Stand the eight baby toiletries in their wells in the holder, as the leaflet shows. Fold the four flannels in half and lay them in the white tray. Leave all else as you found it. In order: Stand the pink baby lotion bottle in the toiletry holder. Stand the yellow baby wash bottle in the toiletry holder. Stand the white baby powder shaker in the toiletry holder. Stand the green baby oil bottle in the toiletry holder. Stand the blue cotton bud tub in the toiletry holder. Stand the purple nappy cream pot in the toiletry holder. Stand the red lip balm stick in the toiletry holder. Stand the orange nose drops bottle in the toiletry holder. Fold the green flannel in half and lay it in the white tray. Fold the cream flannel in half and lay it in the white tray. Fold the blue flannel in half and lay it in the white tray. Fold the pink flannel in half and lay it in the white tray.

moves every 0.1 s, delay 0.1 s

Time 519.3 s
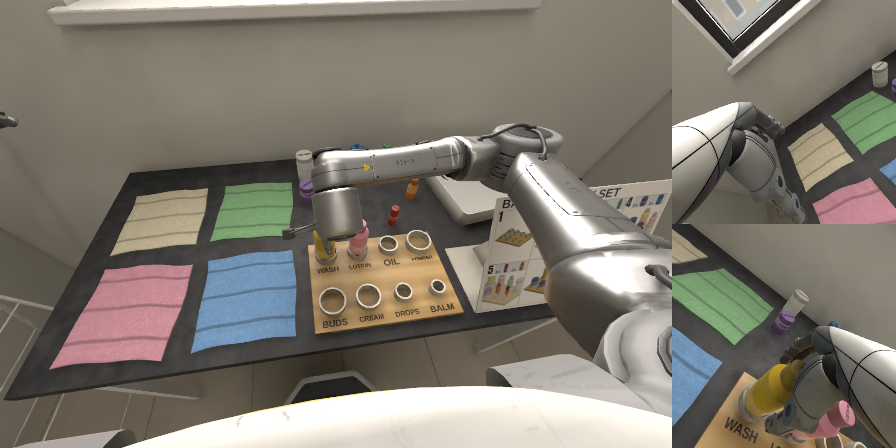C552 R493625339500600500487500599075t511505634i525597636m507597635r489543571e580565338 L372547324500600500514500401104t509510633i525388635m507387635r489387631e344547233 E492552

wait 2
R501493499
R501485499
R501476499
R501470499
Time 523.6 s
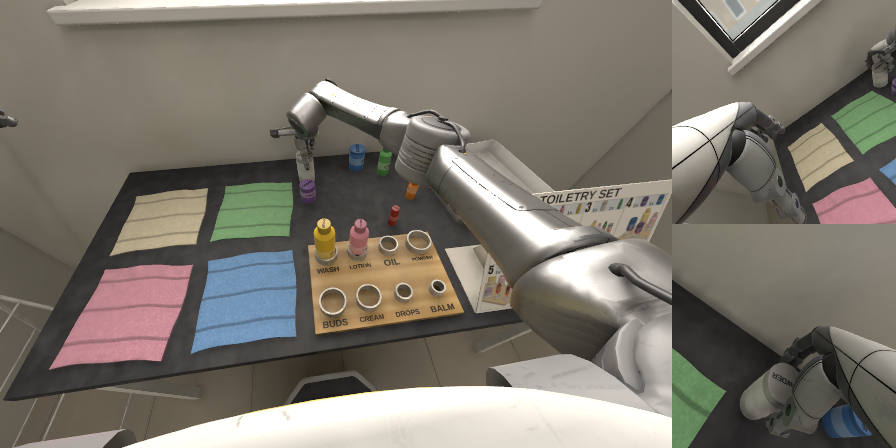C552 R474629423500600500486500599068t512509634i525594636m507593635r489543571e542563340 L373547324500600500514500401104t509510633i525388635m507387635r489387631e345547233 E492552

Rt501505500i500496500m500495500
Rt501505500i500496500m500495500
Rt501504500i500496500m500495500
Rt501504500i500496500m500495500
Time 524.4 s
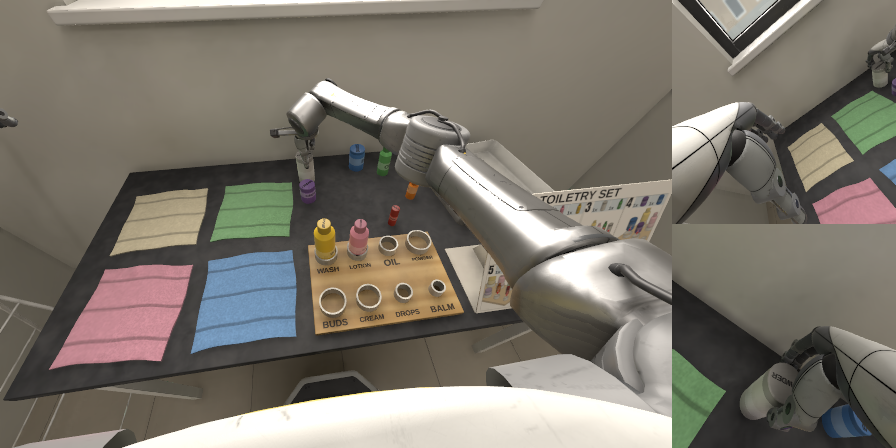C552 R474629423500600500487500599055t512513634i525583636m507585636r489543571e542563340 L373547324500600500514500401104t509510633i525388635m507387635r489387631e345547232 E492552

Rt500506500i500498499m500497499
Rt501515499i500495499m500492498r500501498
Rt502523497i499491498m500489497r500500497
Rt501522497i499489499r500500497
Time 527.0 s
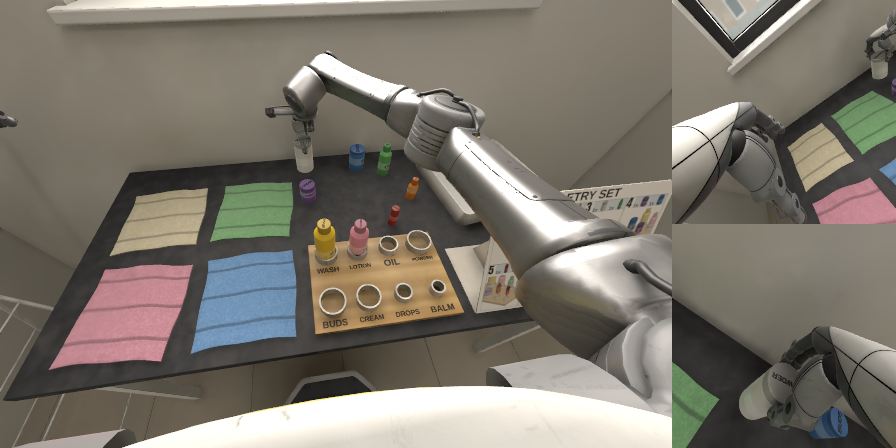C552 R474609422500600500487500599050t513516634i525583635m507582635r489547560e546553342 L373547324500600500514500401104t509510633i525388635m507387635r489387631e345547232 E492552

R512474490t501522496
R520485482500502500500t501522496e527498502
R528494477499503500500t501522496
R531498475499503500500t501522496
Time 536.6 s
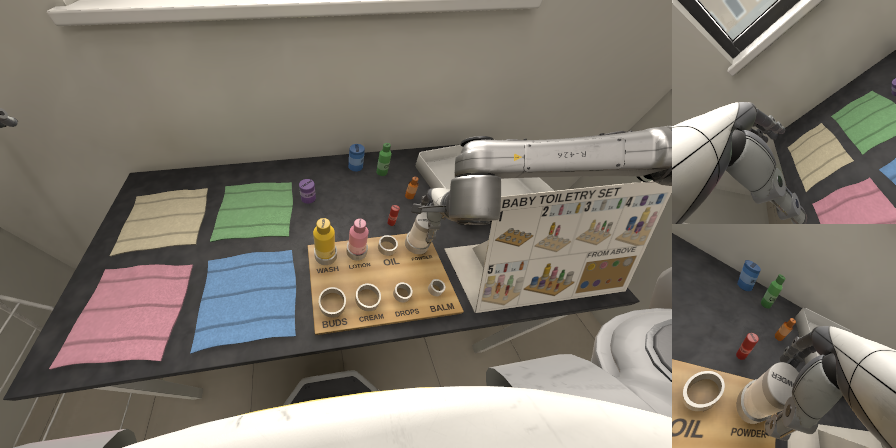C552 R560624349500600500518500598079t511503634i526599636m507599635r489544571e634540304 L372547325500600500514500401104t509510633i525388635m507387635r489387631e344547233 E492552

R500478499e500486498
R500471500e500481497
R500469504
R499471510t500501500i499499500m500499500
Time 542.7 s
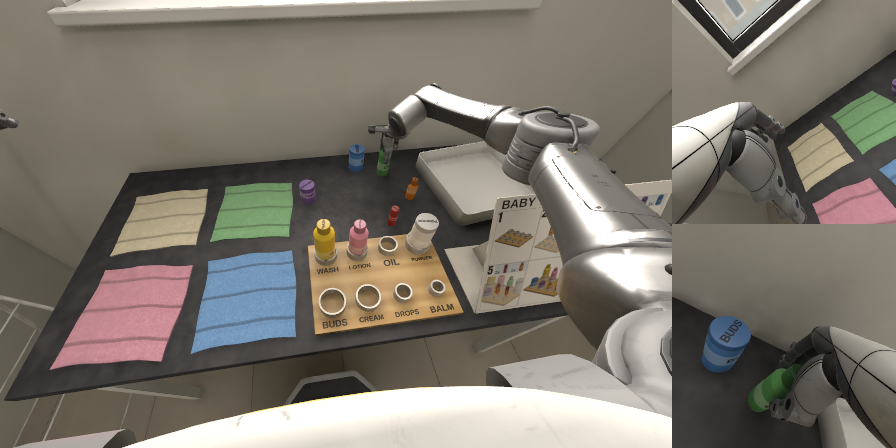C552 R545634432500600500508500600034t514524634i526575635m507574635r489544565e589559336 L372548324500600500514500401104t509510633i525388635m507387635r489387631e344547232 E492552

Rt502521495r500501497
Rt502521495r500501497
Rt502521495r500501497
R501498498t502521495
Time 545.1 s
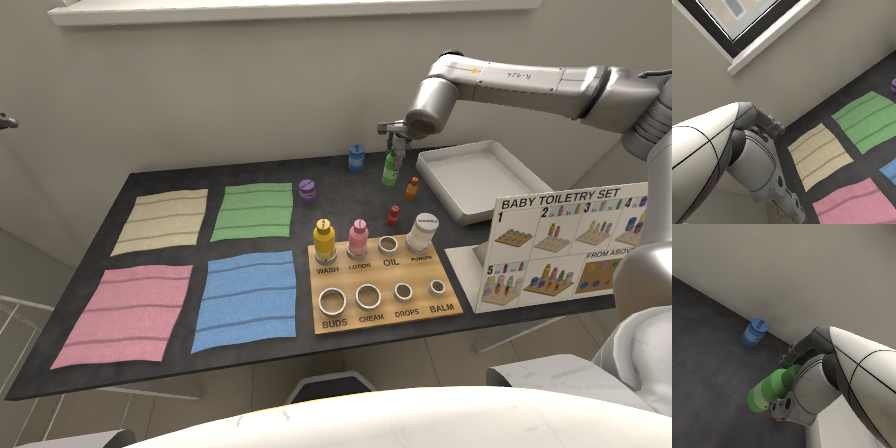C552 R541607388500600501500499600033t514524634i526575636m507574635r489546560e617538321 L372548324500600500514500401104t509510633i525388635m507387635r489387631e344547233 E492552

R497500461499497500500t501522495
R498500460499498500500t501522494
R498499460499498500500t501522494
R497499460499498500500t501522494
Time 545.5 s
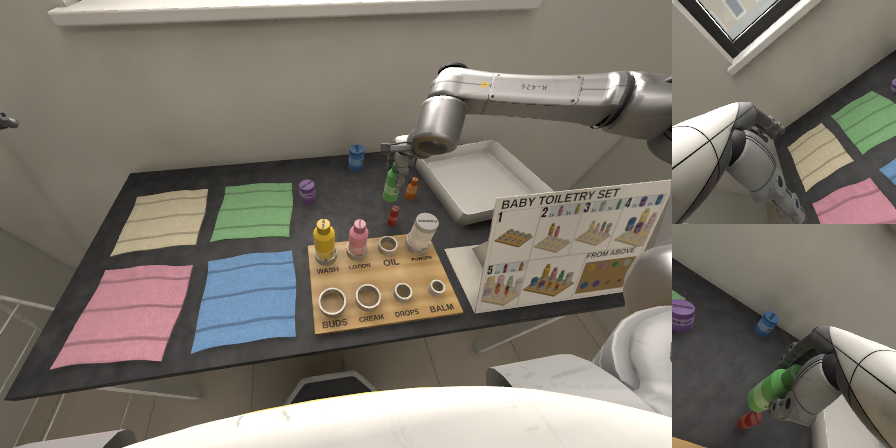C552 R540607369500600501496499600033t514524634i526575636m507574635r489546560e622536317 L372548324500600500514500401104t509510633i525388635m507387635r489387631e344547233 E492552

R497500461499498500500t501522494
R497500461499498500500t501522494
R497501461499498500500t501522494e501497498
R498503463499498500500t501522494
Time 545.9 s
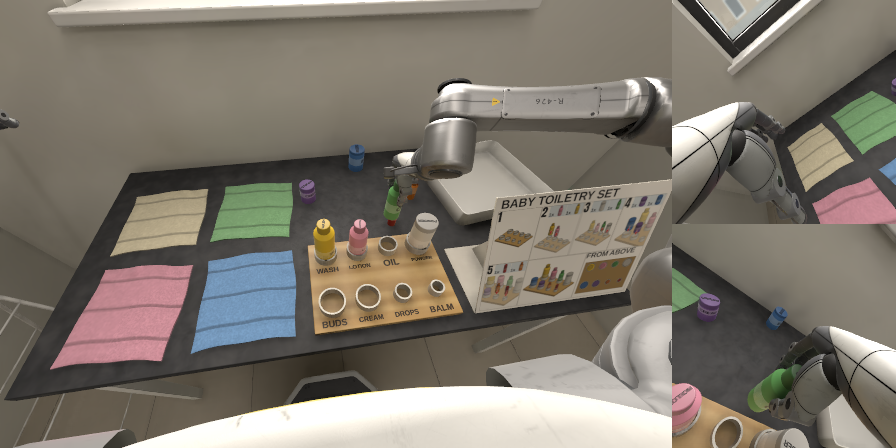C552 R538608354500600501494499600033t514524634i526575636m507574635r489546560e624535315 L372548324500600500514500401104t509510633i525388635m507387635r489387631e344547233 E492552

R498511472499498500500t501522494
R499519481t501522494
R500524490t501522494
R500523496t501522494
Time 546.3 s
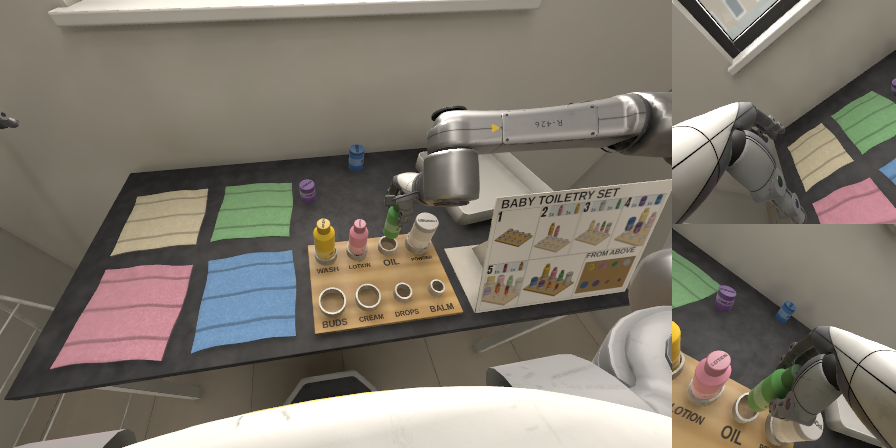C552 R538616346500600500492500600033t514524634i526575636m507574635r489546560e624539316 L372548325500600500514500401104t509510633i525388635m507387635r489387631e344547233 E492552

R500517498t501522494
R501511499t501522494
R501505499t501522494
Rt501522494
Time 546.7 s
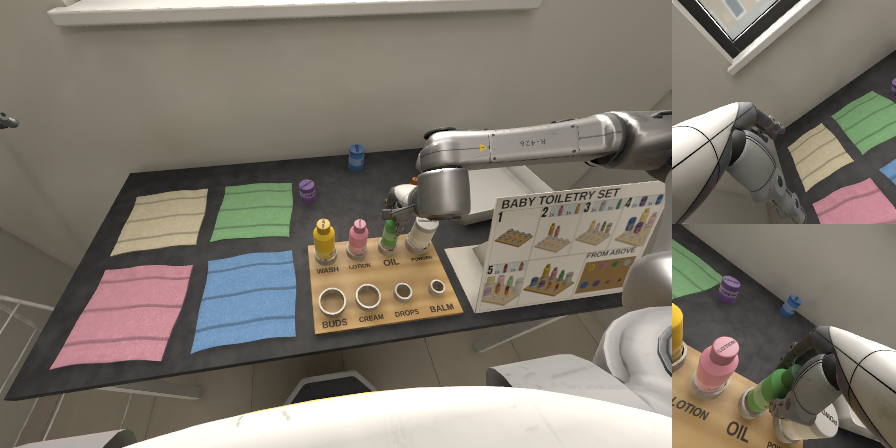C552 R537621346500600500492500600033t514524634i526575636m507574635r489546560e623543317 L372548324500600500514500401104t509510633i525388635m507387635r489387631e344547233 E492552

Rt501522494
Rt501522494
Rt501522494
Rt501522494
R501500499t501522494
R501501499t501522494
R501502500t501522494
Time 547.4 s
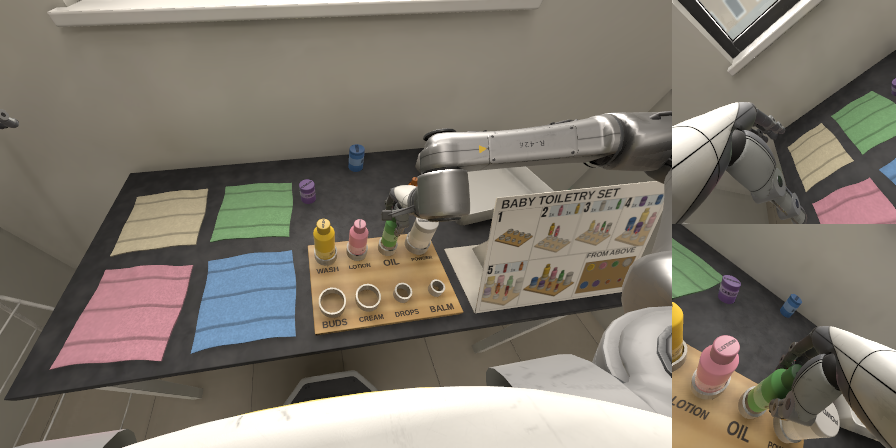C552 R538621346500600500492500600033t514524634i526575636m507574635r489546560e623543317 L372548324500600500514500401104t509510633i525388635m507387635r489387631e344547233 E492552

R501504500t501522494
R501505499t501522494
R501504499t501522494
R501504499t501522494
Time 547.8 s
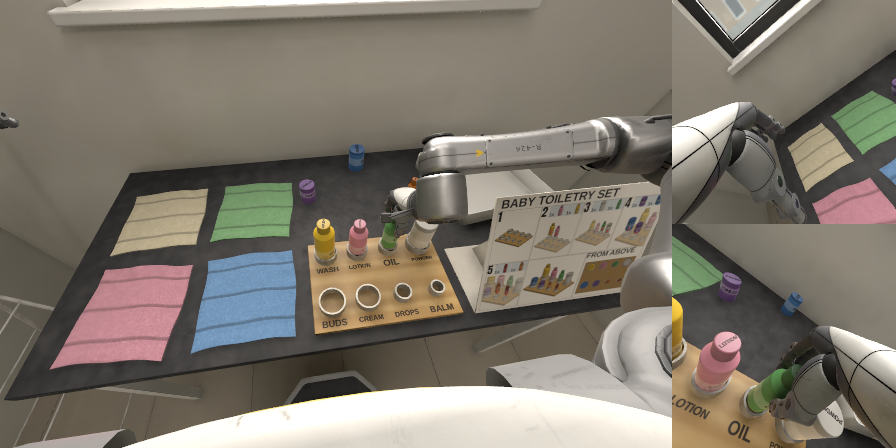C552 R538624346500600500492500600033t514524634i526575636m507574635r489546560e623545317 L372548324500600500514500401104t509510633i525388635m507387635r489387631e344547233 E492552

R501504499t501522494
R501504499t501522494
R501504499t501522494
R500504499t501522494
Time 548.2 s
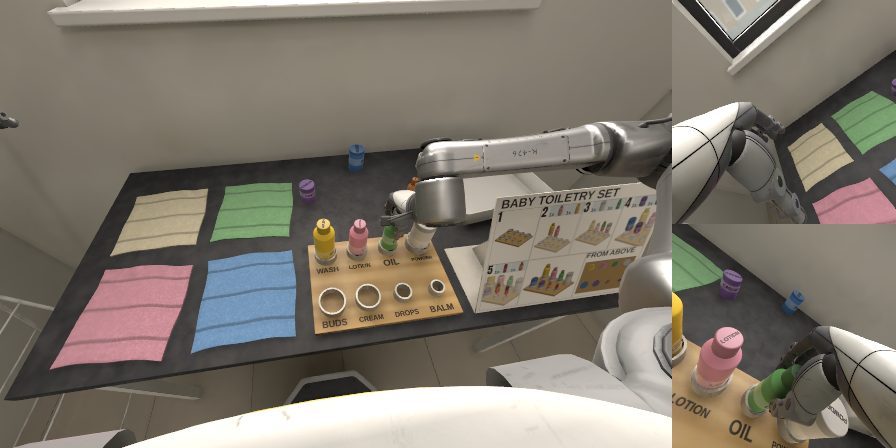C552 R538626346500600500492500600033t514524634i526575636m507574635r489546560e623546317 L372548324500600500514500401104t509510633i525388635m507387635r489387631e344547233 E492552

R500504499t501522494
R501504499t501522494
R501505499t501522494
R501505499t501522494
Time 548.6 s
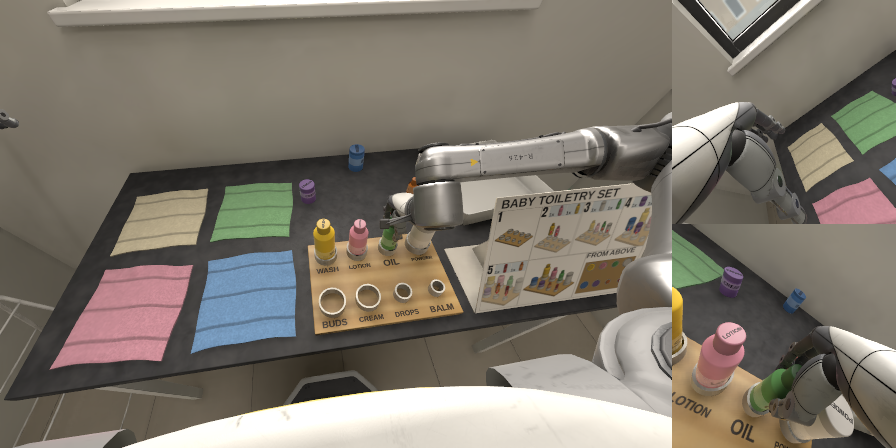C552 R538628346500600500492500600033t514524634i526575636m507574635r489546560e622548317 L372548324500600500514500401104t509510633i525388635m507387635r489387631e344547233 E492552

R501504499t501522494
R501504499t501522494
R500504499t501522494
R500504499t501522494
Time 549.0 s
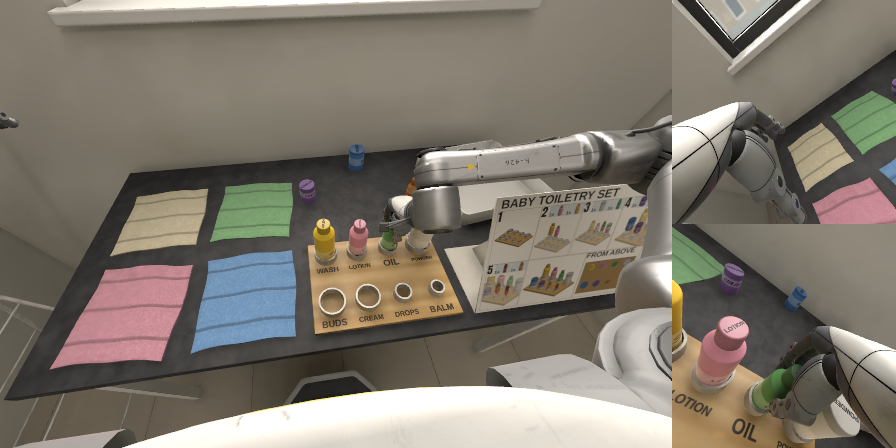C552 R537630346500600500492500600033t514524634i526575635m507574635r489546560e622550317 L372548324500600500514500401104t509510633i525388635m507387635r489387631e344547233 E492552

R501504499t501522494
R501499499t501522494m500491497
Rt501522494
Rt501522495
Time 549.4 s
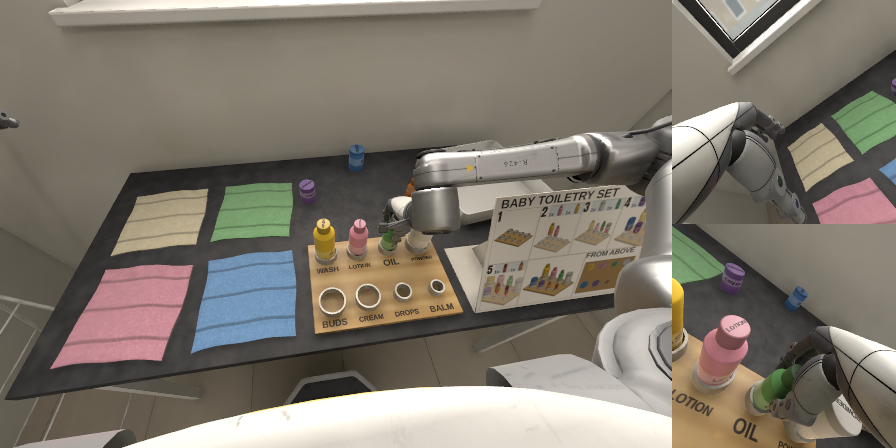C552 R538630346500600500492500600033t514524634i526575635m507574635r489546560e622550317 L372548325500600500514500401104t509510633i525388635m507387635r489387631e344547233 E492552

Rt501522495
Rt501522495
Rt501522494
Rt500516496i499491498m500493498
Rt500506499i500497499m500498499
Rt500499500i500501500m500501500
hold
Rt500499500i499501500m500501500
hold
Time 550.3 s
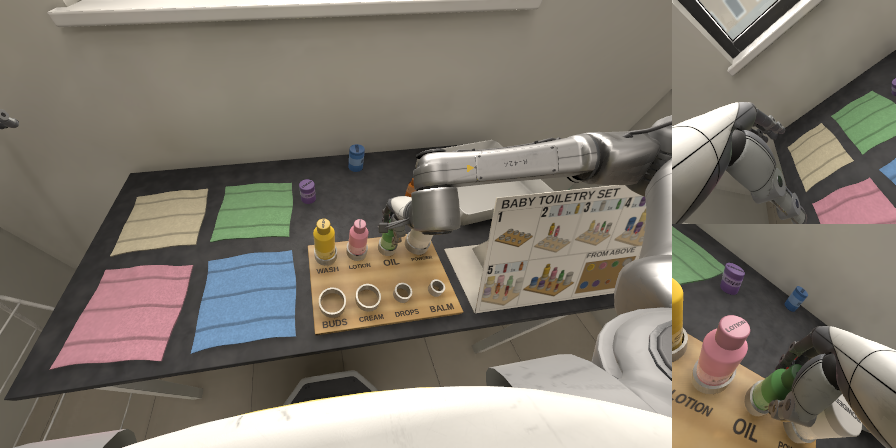C552 R538630346500600500492500600038t514522634i526577636m507576635r489546560e622550317 L372548324500600500514500401104t509510633i525388635m507387635r489387631e344547233 E492552

Rt500498500i500503500m500503500
Rt499494500i500508500m500508500r500499503
Rt499491500i500510500m500510500r500499506
Rt498490500i500510500m500511500r500499507
Rt499494500m500508500r500499506
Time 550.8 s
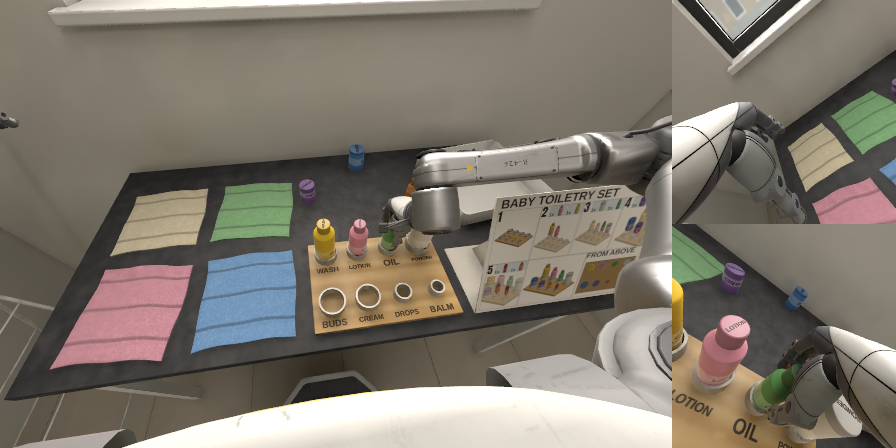C552 R538630346500600500492500600057t512513634i526587636m507586635r489545566e622550317 L372548324500600500514500401104t509510633i525388635m507387635r489387631e344547233 E492552

Rr500499505
Rr500499504
Ri500501500r500499502
hold
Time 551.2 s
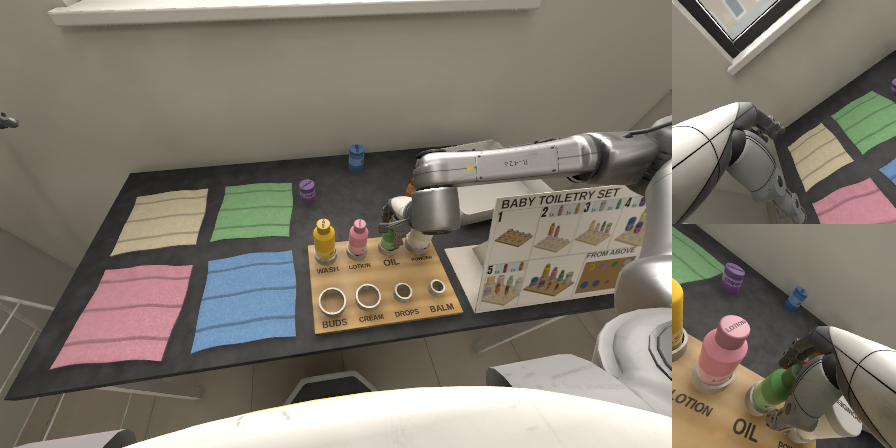C552 R538630346500600500492500600064t512510634i526591636m507591635r489544571e622550317 L372548324500600500514500401104t509510633i525388635m507387635r489387631e344547233 E492552

hold
R501493499
R501486499
R501477499
R501469499
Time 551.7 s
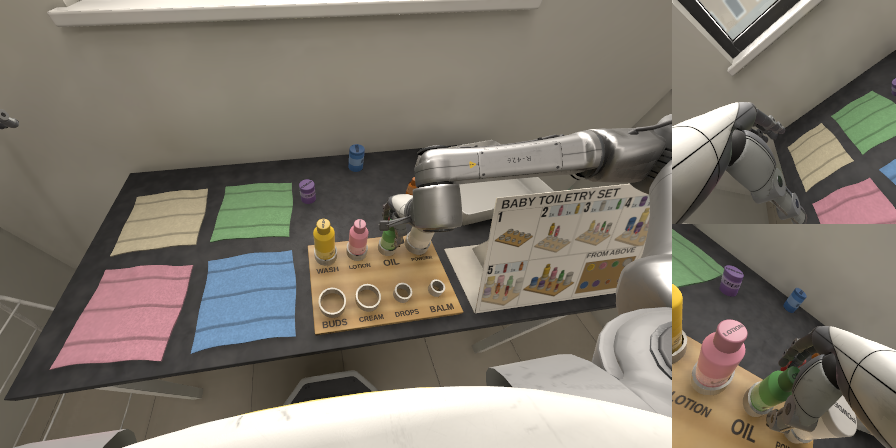C552 R538625346500600500492500600064t512511634i526591636m507591635r489543571e623546317 L372548324500600500514500401104t509510633i525388635m507387635r489387631e344547233 E492552

R501463499
R500461501
R498466509
R497476519i500501500m500501500
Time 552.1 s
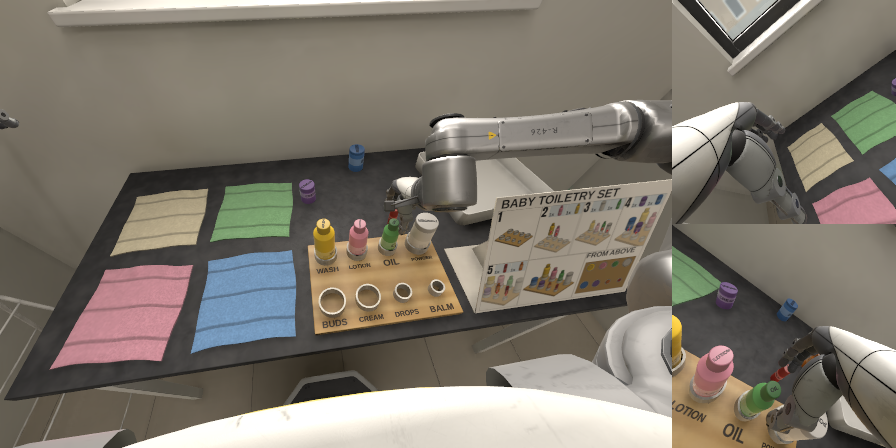C552 R537611347500600500492500600064t512511634i526591636m507591635r489543571e624537316 L372548324500600500514500401104t509510633i525388635m507387635r489387631e344547233 E492552

R495488530500501500500
R493496538500502500500t500499500i500501500m500501500
R493499541
R493499541501502500500t500499500i500501500m500501500
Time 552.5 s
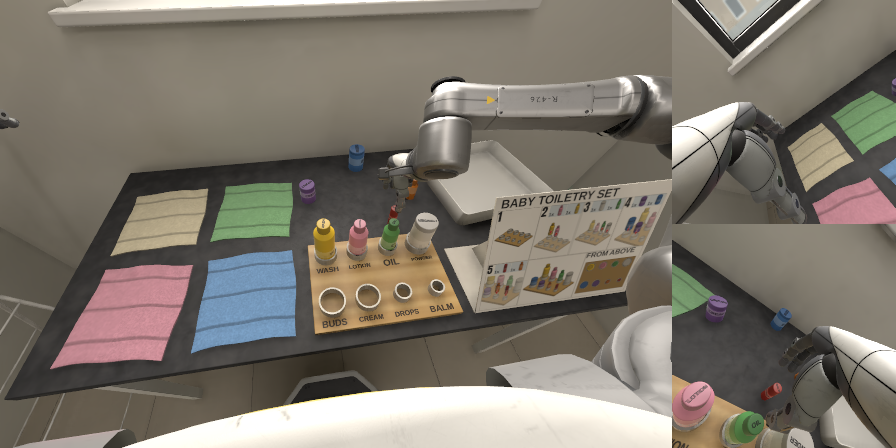C552 R535606361501600499494501600065t512510634i526592636m507592635r489543571e620536319 L372548325500600500514500401104t509510633i525388635m507387635r489387631e344547233 E492552

R493500541501502501500t500499500
R493500541501502501500t500498500i500502500m500502500
R493500541m500501500
R494500541501502500500m500501500
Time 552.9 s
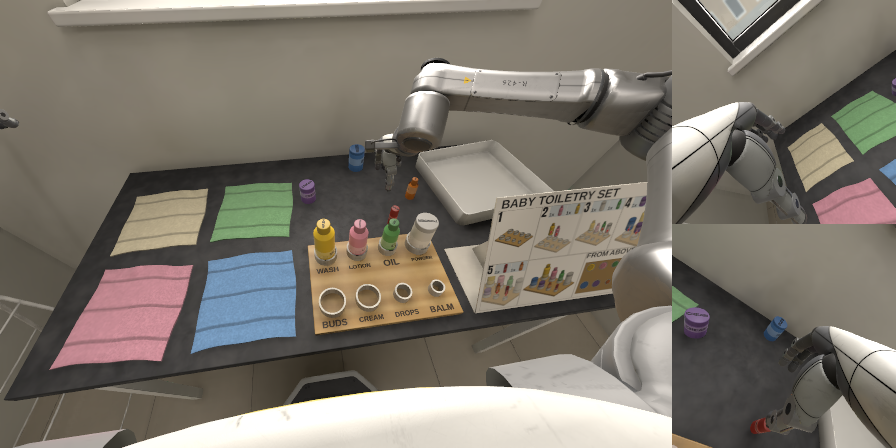C552 R531606381500600499496501600068t512509634i526593636m507593635r489543571e612539325 L372548324500600500514500401104t509510633i525388635m507387635r489387631e344547233 E492552

R494500541m500501500
R493499541502501500500t500499500i500501500
R493499541502502500500m500501500
R493500541t500498500i500502500m500501500
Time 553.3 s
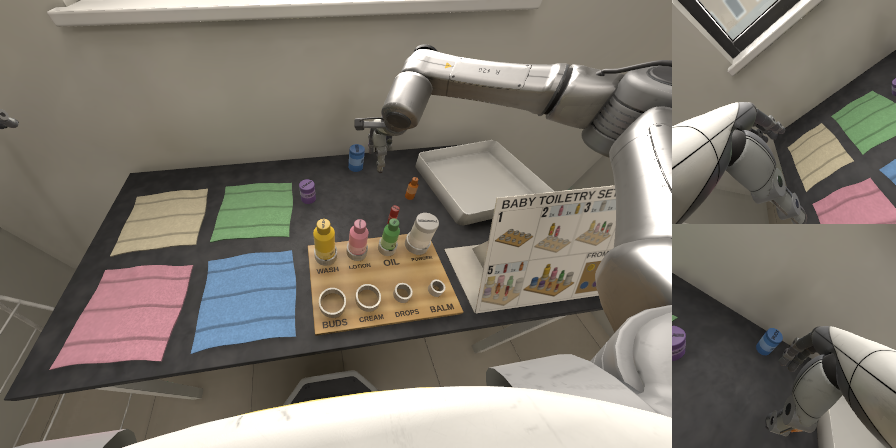C552 R528606400501600499499501600070t512508634i526594636m507594635r489543571e603541331 L372548324500600500514500401104t509510633i525388635m507387635r489387631e344547233 E492552

R493500541501502501500i500501500m500501500
R493500541i500501500m500502500
R493500541502501500500m500501500
R493500541502502500500t500499500i500501500m500501500
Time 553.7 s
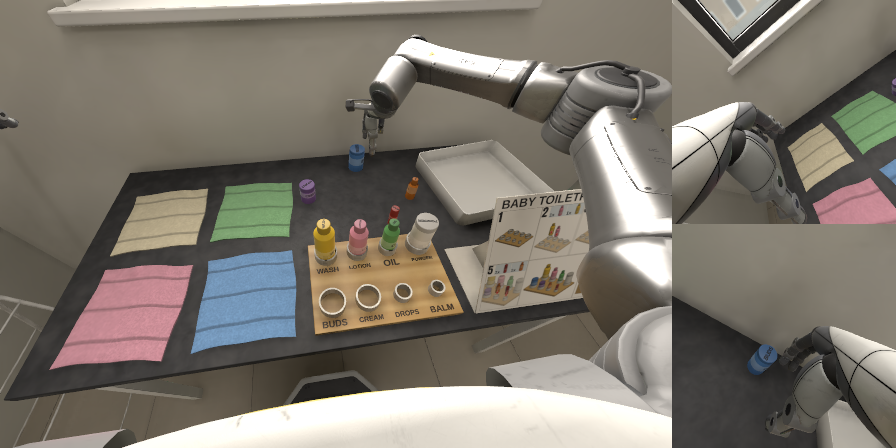C552 R525606416500600498500502600073t511506634i526595636m507596635r489543571e591544337 L372548324500600500514500401104t509510633i525388635m507387635r489387631e344547232 E492552

R493499541502502500500m500501500
R493500540502502500500t500499500i500501500
R494505537t500499500i500501500m500501500
R495512530502501500500
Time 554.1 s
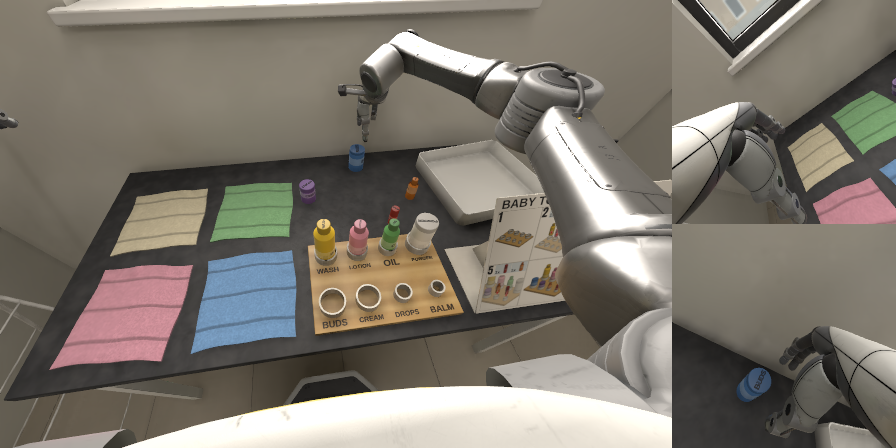C552 R521607434500600499503501600074t511506634i526596636m507597635r489543571e574547341 L372548324500600500514500401104t509510633i525388635m507387635r489387631e344547232 E492552

R498524517
R500535506
R502542500
R502543498
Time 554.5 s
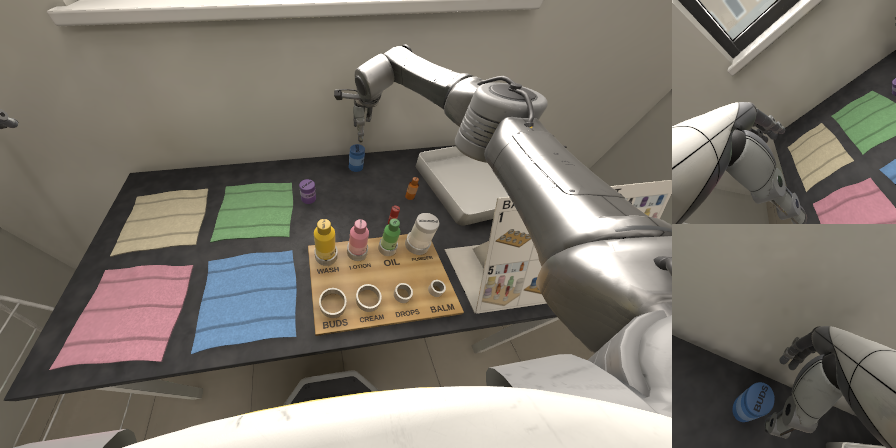C552 R520621441500600499504501600075t511505634i526597636m507597635r489543571e565555342 L372548324500600500514500401104t509510633i525388635m507387635r489387631e344547232 E492552

R501537498
R500529498
R501520498
R501513498
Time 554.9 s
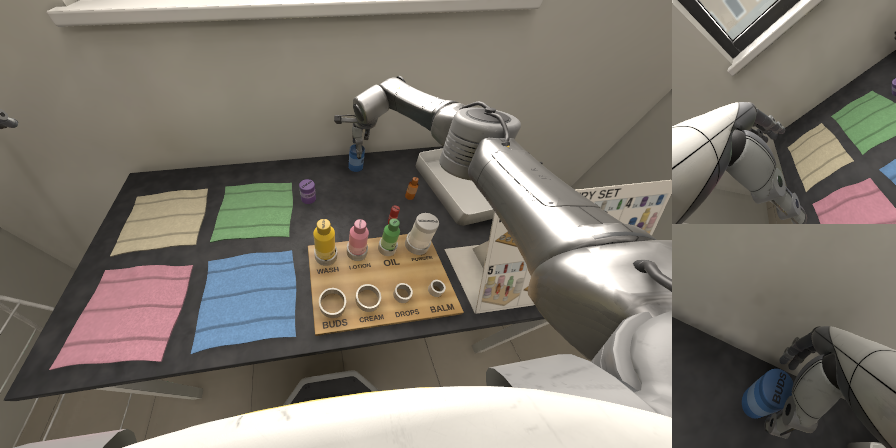C552 R520634441500600500504500600075t511505634i526597636m507597635r489543571e561562341 L372548324500600500514500401104t509510633i525388635m507387635r489387631e344547232 E492552

hold
R502500498
hold
R501499498
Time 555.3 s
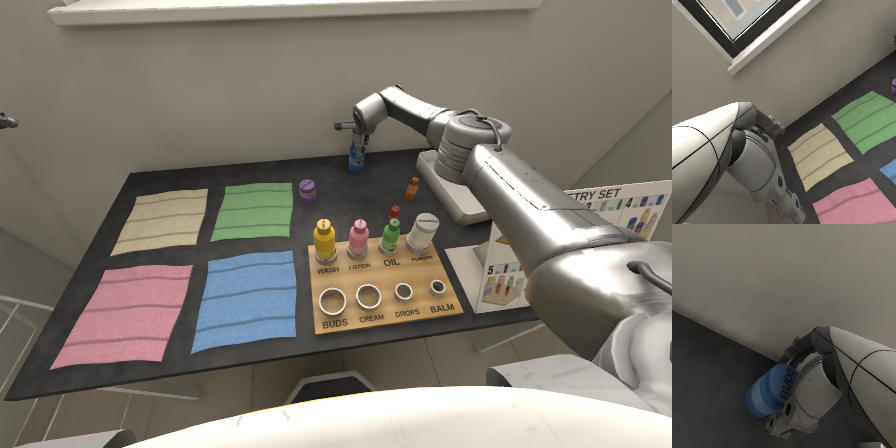C552 R520636441500600500504500600075t511505634i526597636m507597635r489543571e560563341 L372548324500600500514500401104t509510633i525388635m507387635r489387631e344547232 E492552

Rt500501500i500499500m500498500
Rt501504500i500496500m500495500
Rm500495500
Rt501504500i500496500m500495500
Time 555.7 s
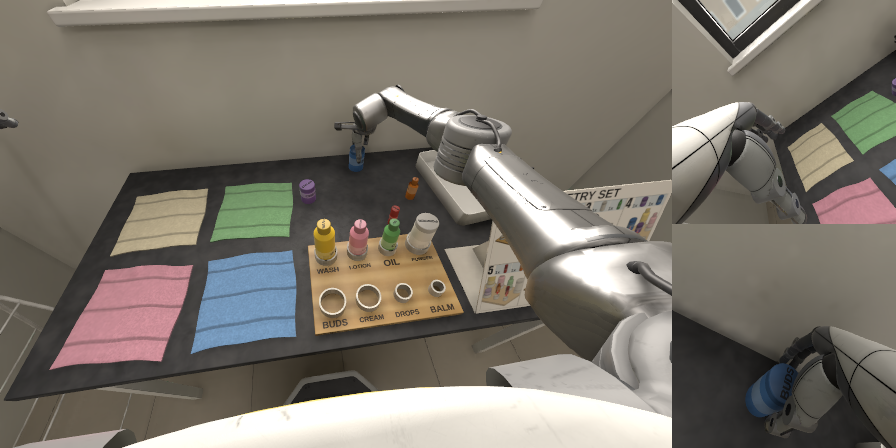C552 R520636441500600500504500600070t511507634i526594636m507594635r489543571e560563341 L372548324500600500514500401104t509510633i525388635m507387635r489387631e344547232 E492552

Rt501504500i500496500m500495500
Rt501504500i500496500m500495500
Rt501504500i500496500m500495500
Rt501504500i500495500m500495500
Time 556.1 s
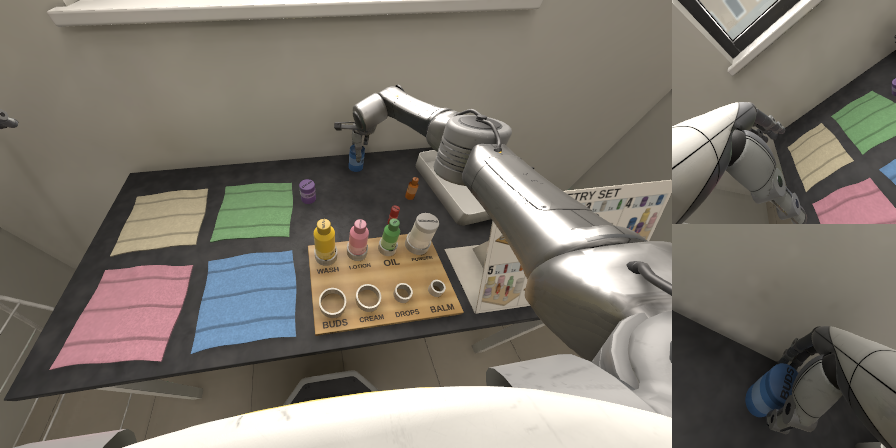C552 R520636441500600500504500600060t512512634i526589636m507588635r489543571e560563341 L372548324500600500514500401104t509510633i525388635m507387635r489387631e344547232 E492552

Rt501504500i500495500m500495500
Rt501504500i500495500m500495500
Rt500499500i500495500m500495500
Ri500494500m500501500
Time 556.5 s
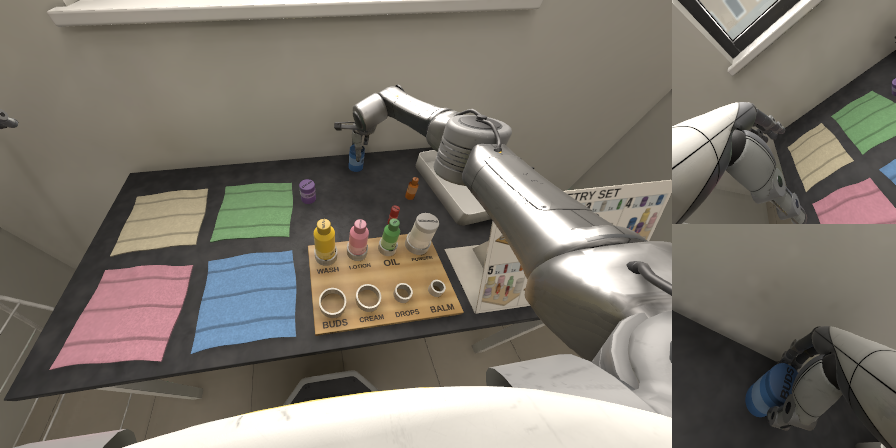C552 R520636441500600500504500600052t513515634i526584636m507583636r489543571e560563341 L372548324500600500514500401104t509510633i525388635m507387635r489387631e344547232 E492552

Rt500502500i500499500m500499500
Rt501512499i499497499m500496499r500500499
Rt502521497i499493498m500491497r500500497
Rt502524496i499489498m500489497
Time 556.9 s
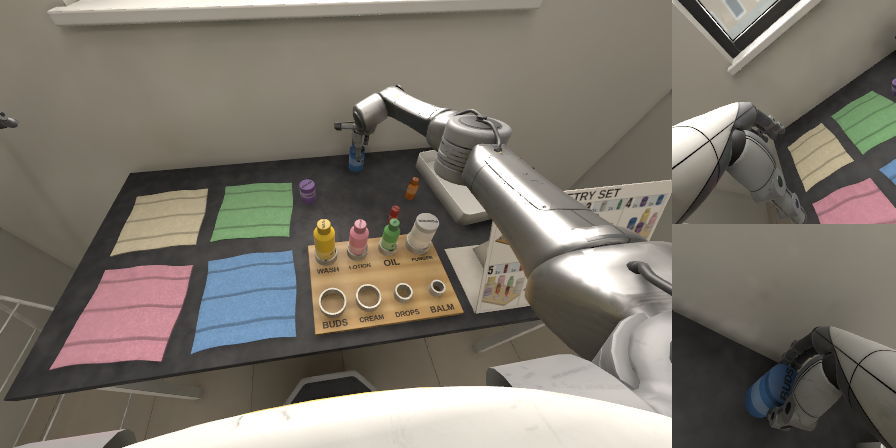C552 R520636441500600500504500600050t513516634i526582636m507582635r489543570e560563341 L372548324500600500514500401104t509510633i525388635m507387635r489387631e344547232 E492552

Rt501522496r500500497
Rt502523496i499488498m500488497r500500497
Rt502523496r500500497
Rt502523496i498488498r500500497
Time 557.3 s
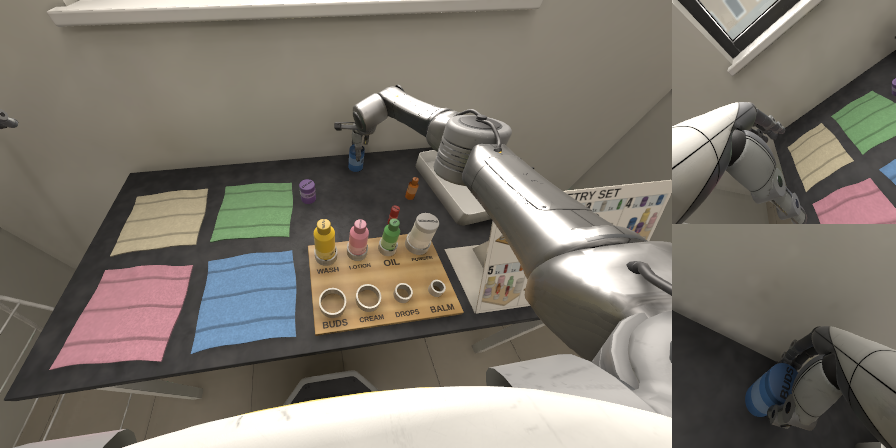C552 R520636441500600500504500600048t513517634i526581635m507581635r489544565e560563341 L372548324500600500514500401104t509510633i525388635m507387635r489387631e344547232 E492552

Rt502523496r500501497
Rt502523496r500501497
Rt502523496
Rt502523496r500501498
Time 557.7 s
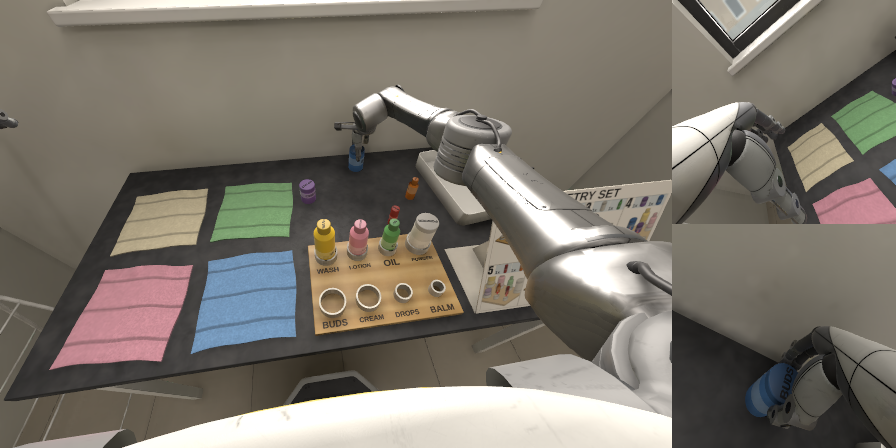C552 R520636441500600500504500600048t513516634i526581635m507581635r489545561e560563341 L372548324500600500514500401104t509510633i525388635m507387635r489387631e344547232 E492552

Rt502523496
Rt502523496r500501499
R501498497t502523496r500501499
Rt502523496
Rt502523496
Rt501523496
